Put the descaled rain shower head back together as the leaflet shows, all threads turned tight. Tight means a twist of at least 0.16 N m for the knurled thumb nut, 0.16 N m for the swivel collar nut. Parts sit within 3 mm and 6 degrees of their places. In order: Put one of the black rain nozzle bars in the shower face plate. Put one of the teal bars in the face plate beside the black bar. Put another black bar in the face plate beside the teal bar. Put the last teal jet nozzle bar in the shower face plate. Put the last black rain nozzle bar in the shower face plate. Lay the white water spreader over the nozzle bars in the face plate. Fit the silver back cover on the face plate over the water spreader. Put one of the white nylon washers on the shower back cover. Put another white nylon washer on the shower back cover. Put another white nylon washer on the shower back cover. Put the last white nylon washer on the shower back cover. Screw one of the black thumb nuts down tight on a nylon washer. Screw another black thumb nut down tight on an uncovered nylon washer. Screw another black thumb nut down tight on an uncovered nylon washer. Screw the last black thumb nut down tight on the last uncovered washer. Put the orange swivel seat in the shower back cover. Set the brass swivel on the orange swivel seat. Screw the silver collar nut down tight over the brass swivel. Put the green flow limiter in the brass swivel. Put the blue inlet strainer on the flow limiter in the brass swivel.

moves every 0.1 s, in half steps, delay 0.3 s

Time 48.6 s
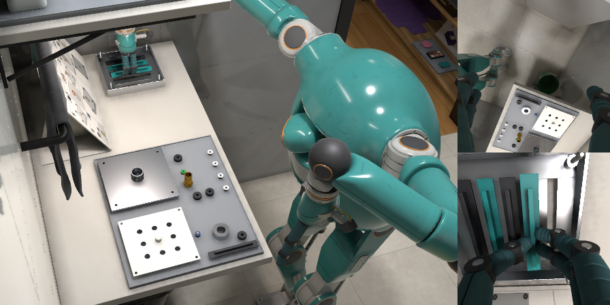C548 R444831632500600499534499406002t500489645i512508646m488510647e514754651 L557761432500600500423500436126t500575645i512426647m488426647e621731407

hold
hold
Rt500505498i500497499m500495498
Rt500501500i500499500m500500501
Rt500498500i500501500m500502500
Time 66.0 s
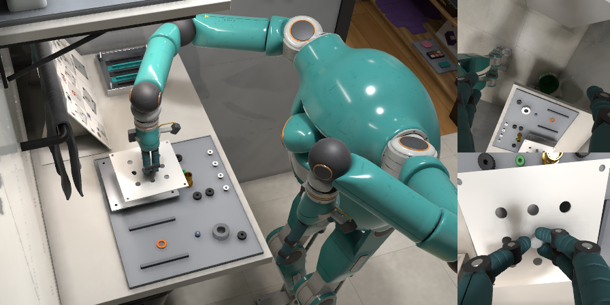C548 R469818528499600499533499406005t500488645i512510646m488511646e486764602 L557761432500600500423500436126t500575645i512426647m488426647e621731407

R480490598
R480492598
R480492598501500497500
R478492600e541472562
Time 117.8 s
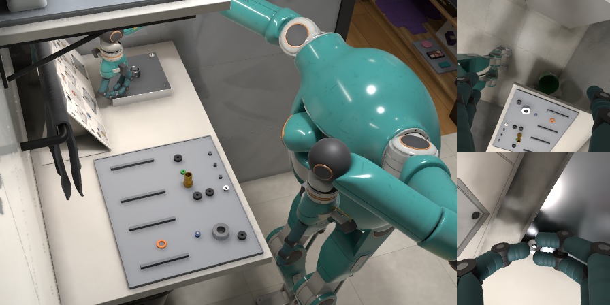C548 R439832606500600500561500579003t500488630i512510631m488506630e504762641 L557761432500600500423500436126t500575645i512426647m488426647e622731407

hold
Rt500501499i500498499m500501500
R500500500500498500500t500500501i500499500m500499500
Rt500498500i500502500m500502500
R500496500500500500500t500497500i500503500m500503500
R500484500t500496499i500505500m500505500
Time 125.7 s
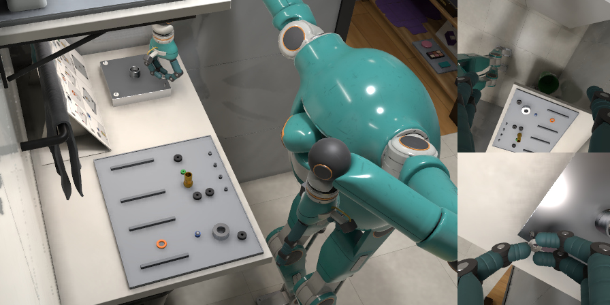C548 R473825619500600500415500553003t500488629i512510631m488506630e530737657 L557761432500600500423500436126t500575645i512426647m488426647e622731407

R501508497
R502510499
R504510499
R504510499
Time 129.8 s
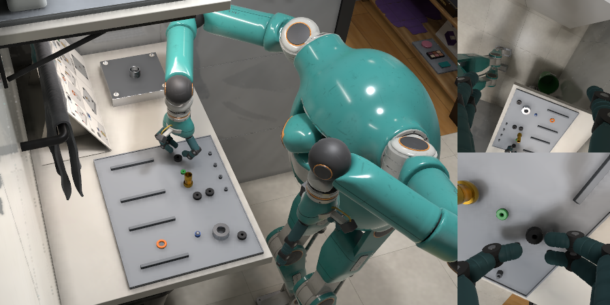C548 R488832549500600500416500553023t500479630i512519631m488519631e493769624 L557761432500600500423500436126t500575645i512426647m488426647e621731407

R500530500
R500534500
R500528500
R500516500
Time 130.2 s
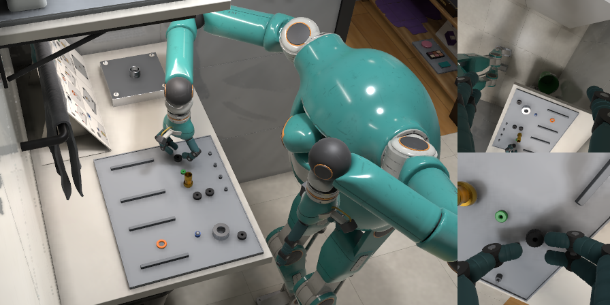C548 R488836549500600500416500554023t500479630i512519631m488519631e493771624 L557761432500600500423500436126t500575645i512426647m488426647e621731407

hold
hold
Rt500506500i500496500m500496500
Ri500495500m500495500
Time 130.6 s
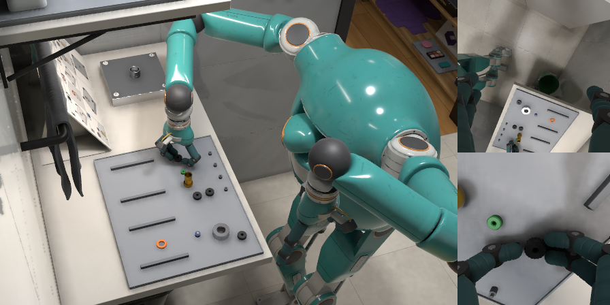C548 R488839549500600500415500553023t500479630i512519631m488519631e493773623 L557761432500600500423500436126t500575645i512426647m488426647e621731407

Rt500506500i500495500m500495500
Rt500499500i500499500m500498500
Rt500501499i500498499m500498499
R500502500t500504497i500496498m500497498
R500500500t500506496i500495497m500495497
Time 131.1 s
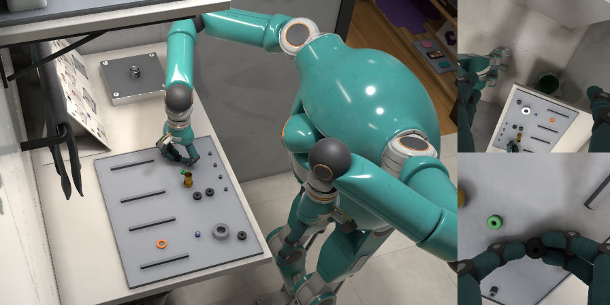C548 R488839549500600500416500553015t500483630i512516631m488516631e493773623 L557761432500600500423500436126t500575645i512426647m488426647e621731407

R500486500
R497472503t500506497i500495498m500495498
R484464525500496500500
R468462551500494500500t500505498
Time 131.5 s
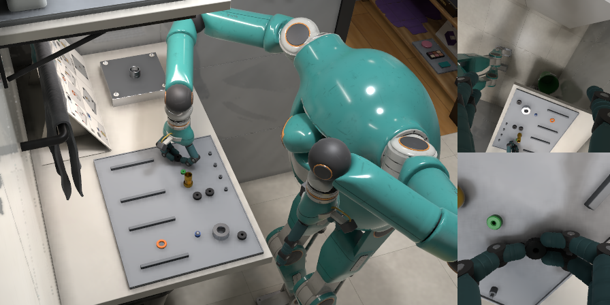C548 R488838549500600500416500553014t500484628i512515630m488515630e493772623 L557761432500600500423500436126t500575645i512426647m488426647e621731407

R453464574500492500500
R444472588500490500500
R438478595500490500500
R437482597500490500500
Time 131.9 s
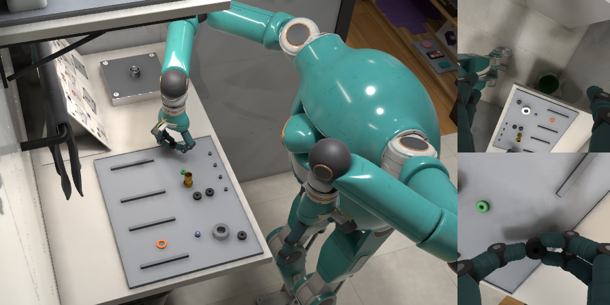C548 R481831559500600500413500550013t500484629i512515630m488515630e497765632 L557761432500600500423500436126t500575645i512426647m488426647e621731407

R438486596500490500500e541462544
R438488596502490499500
R438488596502490499500
R439492598500490500500
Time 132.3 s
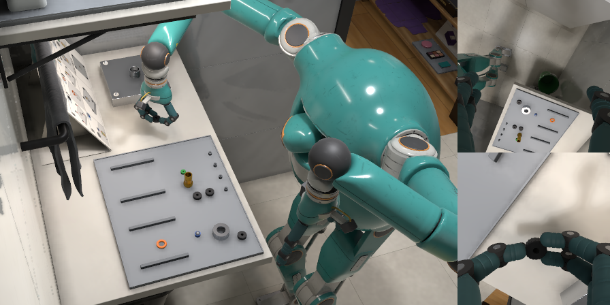C548 R468826580500600500410500543013t500484629i512515630m488515630e506757643 L557761432500600500423500436126t500575645i512426647m488426647e621731407

R436490597501490502500
R436492597501490502500
R438494596500488500500
R437494599501488502500
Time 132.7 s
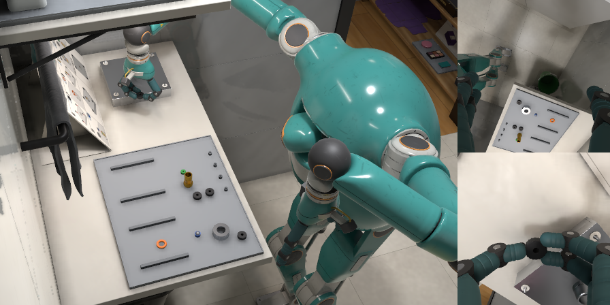C548 R456824598500600500407500538013t500484629i512515630m488515630e510754647 L557761432500600500423500436126t500575645i512426647m488426647e622731407

R438498596501490502500
R436500597502490499500
R437506597502490499500
R439510592503490501500
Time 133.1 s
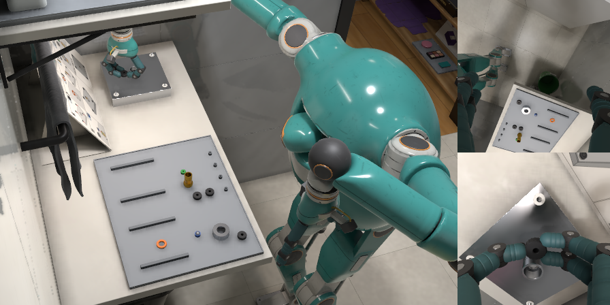C548 R443823619500600499405500530013t500484629i512515630m488515630e511754648 L557761432500600500423500436126t500575645i512426647m488426647e622731407

R451518572501492502500
R467522549501494502500
R483516524
hold
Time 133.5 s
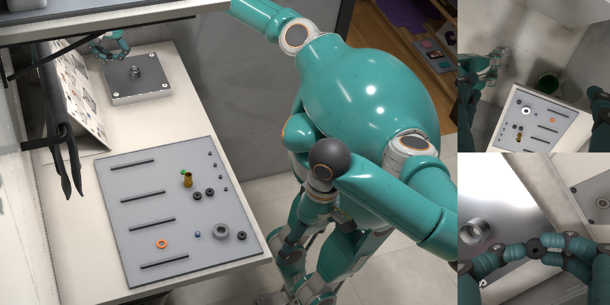C548 R429825640500600499403501523013t500484629i512515630m488515630e503762641 L557761432500600500423500436126t500575645i512426647m488426647e622731407

R498500501
hold
hold
hold
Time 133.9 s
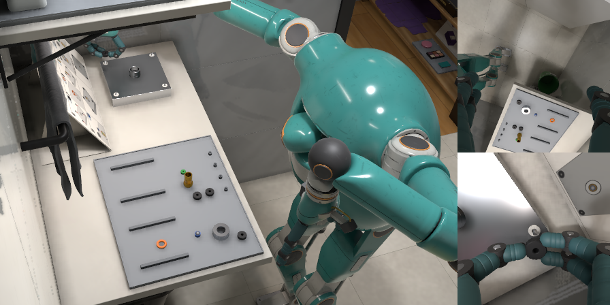C548 R427827644500600500402500522013t500484629i512515630m488515630e501764638 L557761432500600500423500436126t500575645i512426647m488426647e622731407

R501502497
R500504494
R499506492
R499508492
R500508494
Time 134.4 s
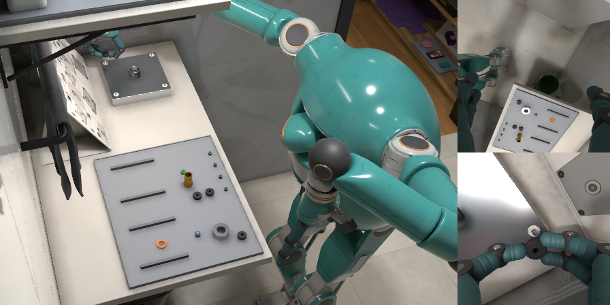C548 R427828643500600500402500522013t500484629i512515630m488515630e501764638 L557761432500600500423500436126t500575645i512426647m488426647e622731407

R500508494
R499508496
R499510498
R500510500
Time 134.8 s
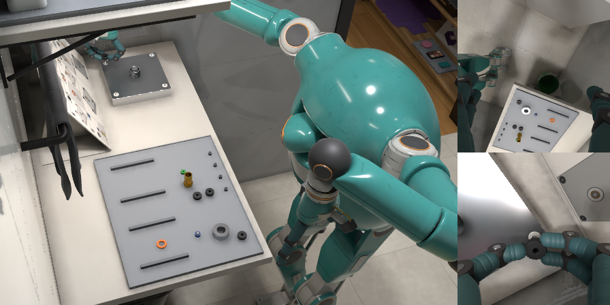C548 R427829642500600500402500522013t500484629i512515630m488515630e501764638 L557761432500600500423500436126t500575645i512426647m488426647e622731407

R500510500
R500506500
Rt500505498i500494497m500495498
hold
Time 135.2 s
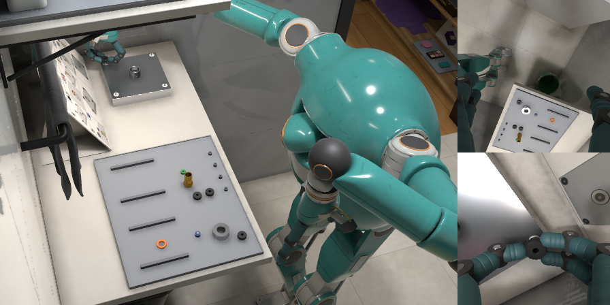C548 R426831641500600500402500522013t500484629i512515630m488515630e501765638 L557761432500600500423500436126t500575645i512426647m488426647e622731407

hold
R499500498500516500500t500507497i500493497m500494498
R499500498500536500500
R499500498500570500500t500508497
R499500498500600500500m500494497
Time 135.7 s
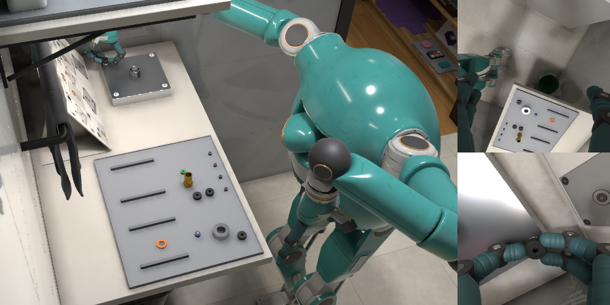C548 R426832641500600500403500523013t500484629i512514630m488514630e501766637 L557761432500600500423500436126t500575645i512426647m488426647e622731407

R497500499500614500500
R497500499500616500500
R498500501503618501500
R498500501503618501500
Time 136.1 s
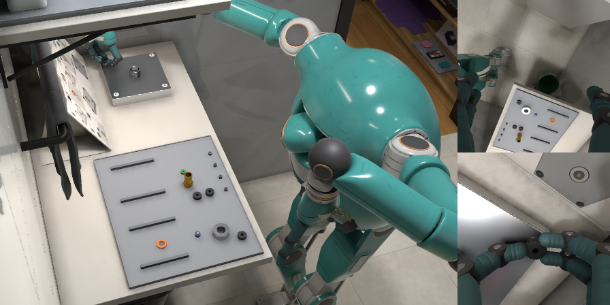C548 R426832641500600500424500565012t500485629i512514630m488514630e501766637 L557761432500600500423500436126t500575645i512426647m488426647e622731407

R498500501500618500500e496492495
R498500501500618500500
R497500503501618502500
R499500503501618502500
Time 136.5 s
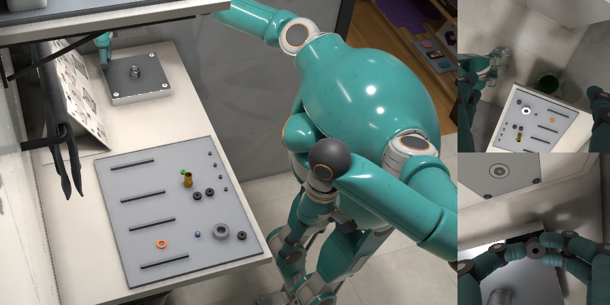C548 R426832641500600500511500599012t500485629i512514630m488514630e500765636 L557761432500600500423500436126t500575645i512426647m488426647e621731407

R499500503501618502500
R499500503500618500500
R500500504500620500500
R501500504500616500500
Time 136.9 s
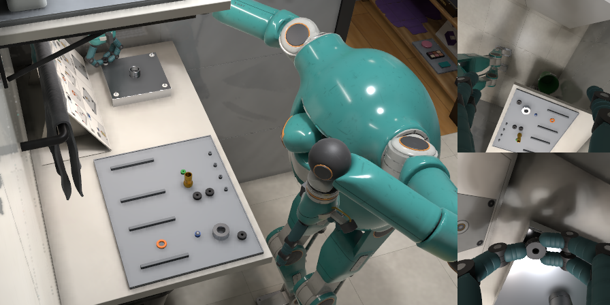C548 R426832641500600500576500565012t500485629i512514630m488514630e500765636 L557761432500600500423500436126t500575645i512426647m488426647e621731407

R501500504500618500500
R501500504500618500500
R503500503501618502500
R503500501501618502500
